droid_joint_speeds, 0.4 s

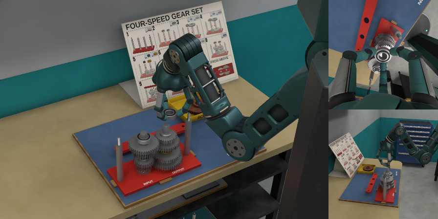R joints -55 24 119 -18 -105 -163, 347 326 191, 0 0 -100, -89 -46 0, 35, tips 0 -26 151, 22 13 151, -22 13 151. Torso joints 758. Base. Camera -778 336 989, 82 0 -58, 2 -100 2

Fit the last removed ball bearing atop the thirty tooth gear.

[-0.14, -0.04, 0.07, -0.05, -0.03, 0.01, 0.86, 0.000, 0.000, 0.000, 0.000, 0.000, 0.000, 0.000, 0.000, 0.000, 0.000, 0.000, 0.000, 0.000]
